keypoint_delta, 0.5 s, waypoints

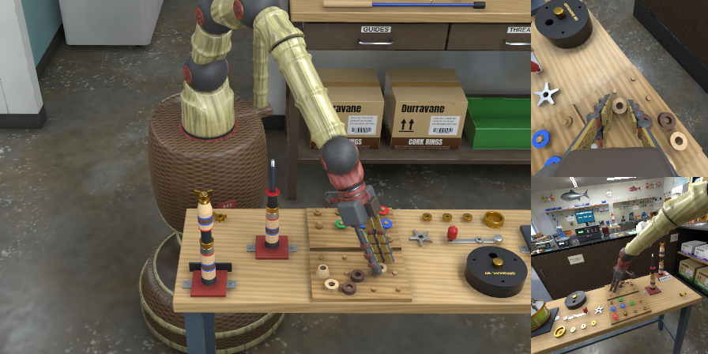R 266 1111 1194, 37 90 -25, -54 -1 -84, 30. Base. Camera 1153, 0 59 81, 100 0 0

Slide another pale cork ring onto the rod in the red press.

R427338540488499465480500494 B500500500
